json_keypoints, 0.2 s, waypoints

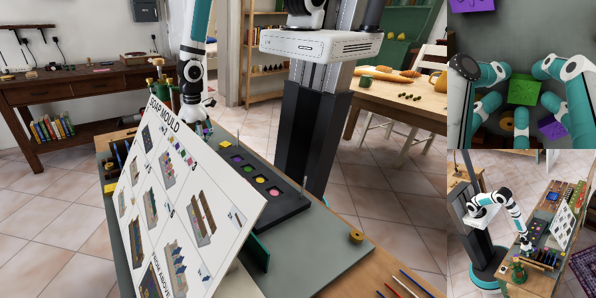R 505 -12 35, 0 0 -100, 61 79 0, 46, tips 0 -31 147, 30 -10 147, 18 25 147, -18 25 147, -29 -10 147. Base. Camera 782 674 441, -43 -74 -52, -86 50 0
{"arm": {"points": [504.5, -12.0, 154.7, 484.8, -38.2, 34.7, 525.0, 14.2, 34.8], "thumb": [0.0, -30.9, 146.6], "index": [29.8, -10.0, 146.7], "middle": [18.1, 25.1, 146.9], "ring": [-18.3, 25.3, 146.9], "little": [-29.2, -9.6, 146.9]}, "base": [0.0, 0.0, 0.000]}

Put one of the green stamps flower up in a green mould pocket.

{"arm": {"points": [504.6, -11.8, 152.1, 485.1, -38.3, 32.1, 524.8, 14.4, 32.1], "thumb": [0.0, -31.7, 146.7], "index": [30.4, -9.7, 146.9], "middle": [18.5, 25.1, 146.9], "ring": [-18.9, 26.0, 146.2], "little": [-29.7, -9.6, 147.0]}, "base": [0.2, -0.1, 0.000]}
